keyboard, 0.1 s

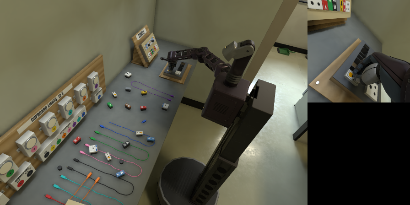R 236 952 1407, -1 100 -2, 34 2 94, 0, tips 13 34 104, 19 46 105, 5 45 105, -8 34 53, -18 33 48. Base. Camera 1026, 7 70 71, 99 -10 0

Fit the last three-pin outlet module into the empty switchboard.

> z6 ring 0 0 1
